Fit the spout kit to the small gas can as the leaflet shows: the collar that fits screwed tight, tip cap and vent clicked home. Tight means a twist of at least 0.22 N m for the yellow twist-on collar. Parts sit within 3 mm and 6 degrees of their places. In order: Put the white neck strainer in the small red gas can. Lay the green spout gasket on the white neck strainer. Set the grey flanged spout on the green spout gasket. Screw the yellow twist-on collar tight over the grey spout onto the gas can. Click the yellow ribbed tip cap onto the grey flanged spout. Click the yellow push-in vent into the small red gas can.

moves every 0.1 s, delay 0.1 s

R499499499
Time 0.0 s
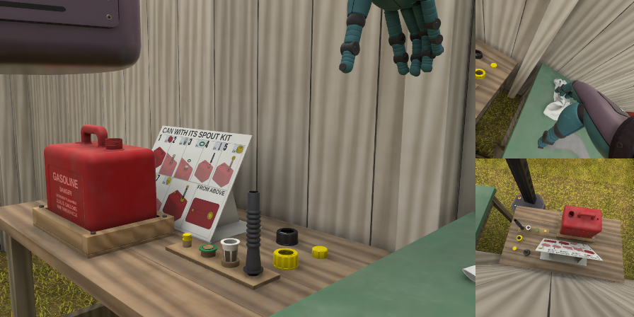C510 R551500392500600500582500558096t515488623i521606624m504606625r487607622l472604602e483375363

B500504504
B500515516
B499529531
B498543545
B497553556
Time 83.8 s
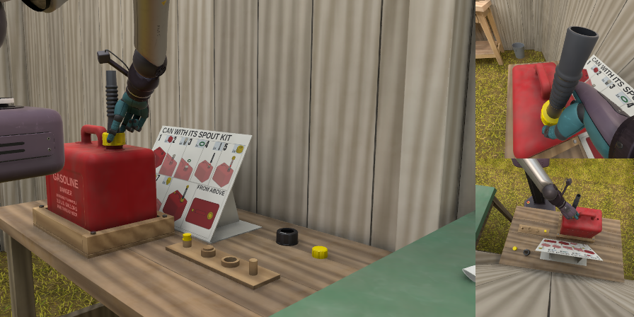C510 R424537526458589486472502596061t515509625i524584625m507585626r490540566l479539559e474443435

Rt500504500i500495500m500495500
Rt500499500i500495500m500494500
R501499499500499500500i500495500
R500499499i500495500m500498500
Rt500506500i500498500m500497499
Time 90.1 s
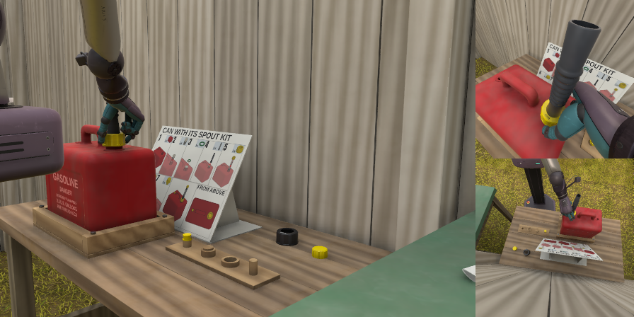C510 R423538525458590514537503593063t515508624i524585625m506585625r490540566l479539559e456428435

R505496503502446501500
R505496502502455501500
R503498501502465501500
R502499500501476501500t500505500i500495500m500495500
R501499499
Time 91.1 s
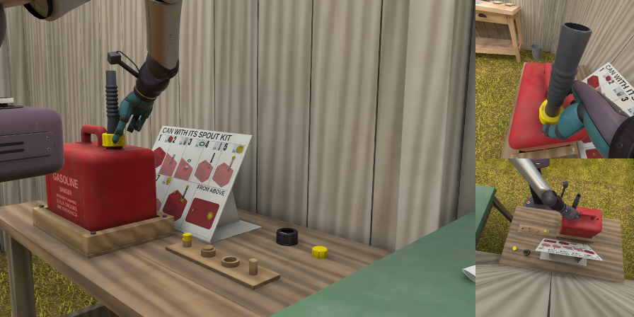C510 R425537526459589483464501593054t515510624i524578626m506578625r490540566l479539559e475447436

Rt501514499i499495499m500496499r500500497l501501498
Rt501520498i499492499m500493498
Rt501518498i499492499r500500497l501500497
Rt501519498i499490499m500491498r500500497l500500498
Rr500500497l500500498
Rr500500497l500500498
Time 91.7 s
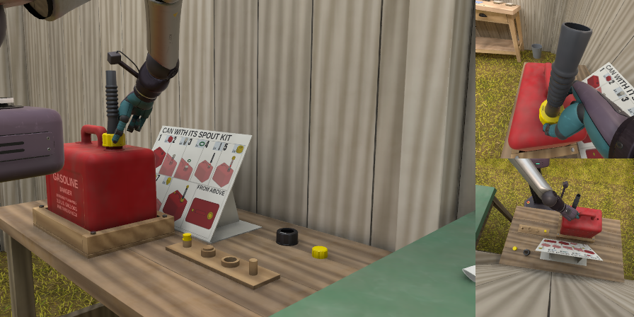C510 R425537526459589482464502593050t515512625i524577625m506577625r490540562l479539556e475446436

Rt501519497r500500497l501501498
hold
Rr500501497l500501498
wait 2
Rr499501499l500501498
R499499500
hold
Rr500502499
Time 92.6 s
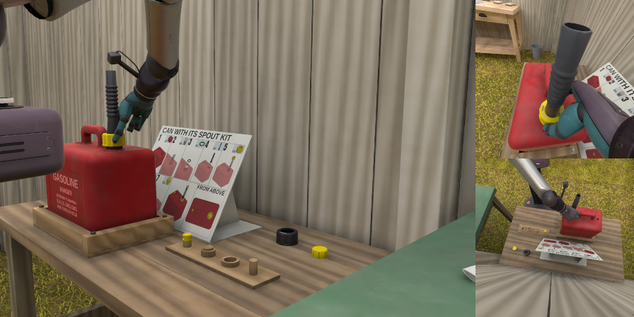C510 R424537526459589482464502593050t515512624i524577626m506577625r490541557l478542551e475447436

hold
hold
R500499498500508500500
R500499498500517500500
R500499496500529500500
R500500496500539500500
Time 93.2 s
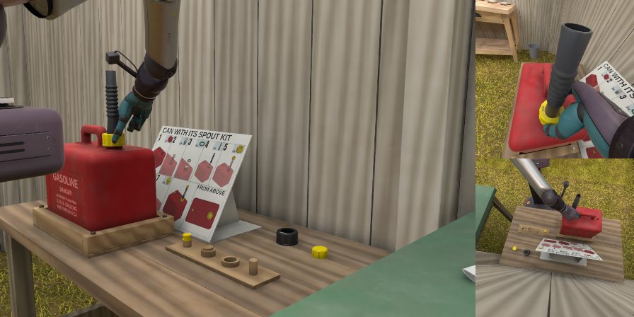C510 R424537526457589487474502597050t514512624i524576626m506577625r490543556l478542551e474442434

R499500495500549500500t504520497
R498500494500555500500
R498500494501554499500
R498500494501550499500e402465513
R498500495501545499500
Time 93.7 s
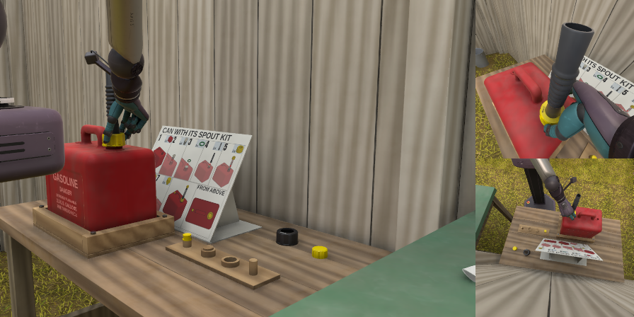C510 R424538525459589520547502588050t513512624i523577626m506577625r490543556l478542551e447424435

R498500496500541499500
R497499498500538499500e408495507
R497498499501536499500e433501505
R496498499501538499500t505519498m499492498e466506507
R496499498501546500500e484512512
